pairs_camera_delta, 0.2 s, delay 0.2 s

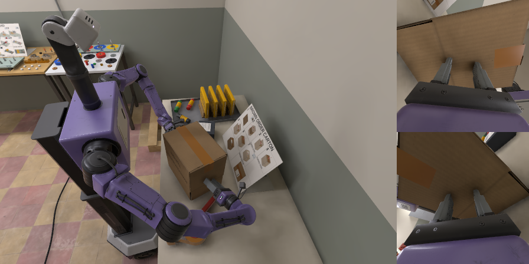R 57 237 913, -62 -48 62, 59 23 77, 49. L -102 55 1089, 53 61 -59, -29 -52 -80, 50. Base. Camera 961, 1 -69 -72

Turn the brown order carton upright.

R: position x=-4 y=-9 z=-1 rotation rx=+0.8 ry=+0.7 rz=-0.6 | L: position x=+4 y=+0 z=-9 rotation rx=+0.6 ry=+0.3 rz=-0.5 | base forward=+0 left=+0 turn_left=+0.0
